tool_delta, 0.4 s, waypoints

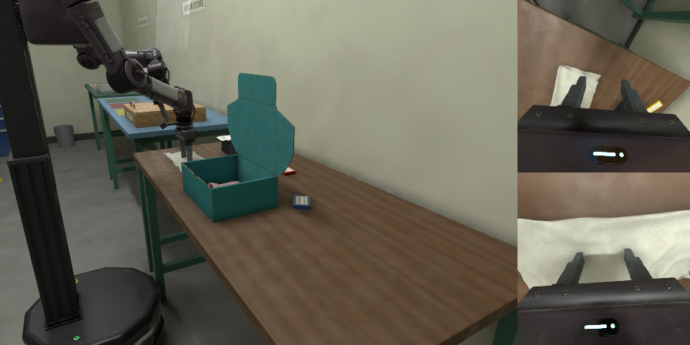R -304 423 1415, 0 100 0, -50 0 86, 64. L -398 284 1607, 21 97 11, 63 -22 74, 55. Base. Camera 446, 0 33 94, 100 0 0

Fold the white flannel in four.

R500500510500500503500 L500500500 B500500500
